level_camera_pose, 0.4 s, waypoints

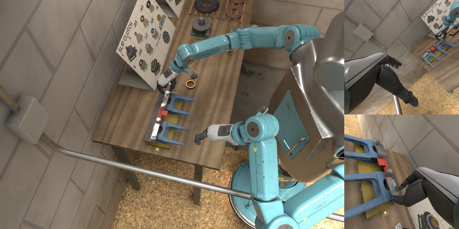R -86 1314 846, 0 100 0, -93 0 -37, 11, tips 15 29 124, 15 67 126, 7 44 74. L 98 993 434, 0 100 0, 97 0 -26, 96, tips 15 12 123, 21 -106 124, 4 -107 125. Base. Camera 2256, -4 88 48, 100 5 0
R479828461500600500407500463011t500500500i500500500m500500500 L525748358500600500597500474096t500500500i500500500m500500500 B500500500

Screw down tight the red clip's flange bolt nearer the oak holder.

R477824456502600500402502482011 L524748358500600500597500475096i500499500
